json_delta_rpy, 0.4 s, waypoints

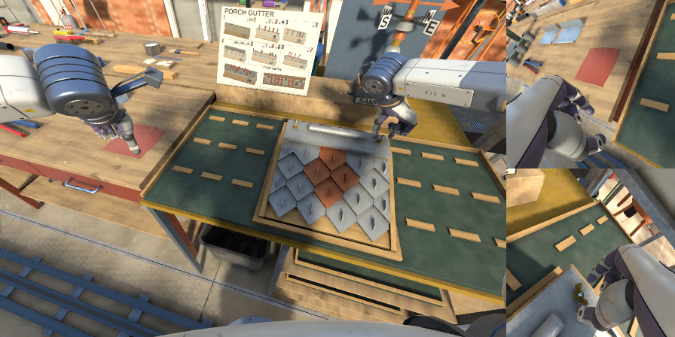R 584 -450 149, 0 0 -100, -3 -100 0, 20, tips 15 22 124, 15 72 125, 7 43 74, -10 40 66, -21 39 59. L 510 249 230, 0 0 -100, -87 -50 0, 18, tips 15 -24 124, 15 -70 125, 6 -43 74, -10 -40 66, -22 -39 60. Base. Camera 126 -6 558, 65 -5 -76, -8 -100 0

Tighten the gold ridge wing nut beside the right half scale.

{"right": {"position": {"x": 0.0, "y": 1.5, "z": -0.6}, "rotation": {"roll": -0.1, "pitch": -0.2, "yaw": 50.3}, "thumb": {"thumb_x": -0.3, "thumb_y": -0.2, "thumb_z": -0.1}, "index": {"index_x": 0.2, "index_y": -0.4, "index_z": 0.0}, "middle": {"middle_x": -0.1, "middle_y": 0.4, "middle_z": -0.6}, "little": {"little_x": 0.6, "little_y": 0.1, "little_z": -0.5}}, "left": {"position": {"x": 0.8, "y": 0.1, "z": -0.4}, "thumb": {"thumb_x": -0.2, "thumb_y": 0.0, "thumb_z": 0.0}, "index": {"index_x": -0.2, "index_y": 0.3, "index_z": -0.1}, "middle": {"middle_x": -0.2, "middle_y": -0.2, "middle_z": 0.3}, "ring": {"ring_x": -0.1, "ring_y": 0.1, "ring_z": -0.3}, "little": {"little_x": 0.2, "little_y": 0.1, "little_z": 0.0}}}
